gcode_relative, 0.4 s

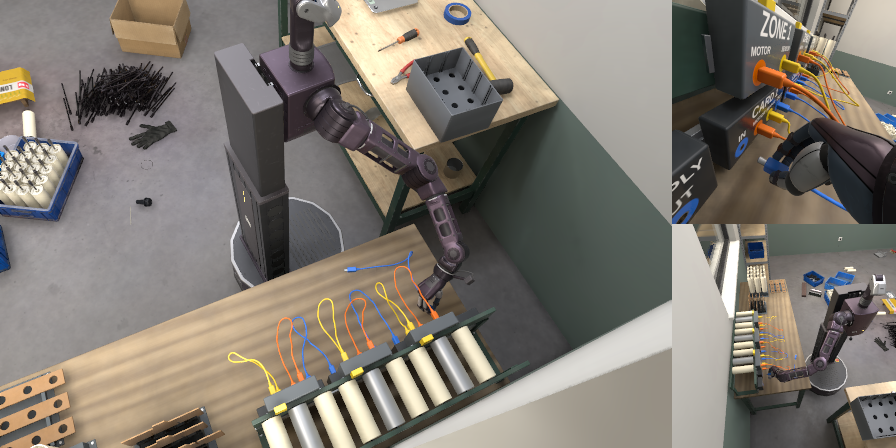R 159 -657 814, -5 -43 -90, -100 10 1, 10, tips 11 27 105, 20 49 106, 4 49 105, -8 36 47, -19 35 43. Base. Camera -445 -884 2232, 30 38 -87, 86 -51 8

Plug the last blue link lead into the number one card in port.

G91 G1 X-7.1 Y-10.8 Z-3.7 A0.0 B0.0 C0.0 S0.0
M100 (thumb) -0.9 -6.0 3.0
M100 (index) 0.0 2.6 0.8
M100 (middle) 0.3 1.8 0.1
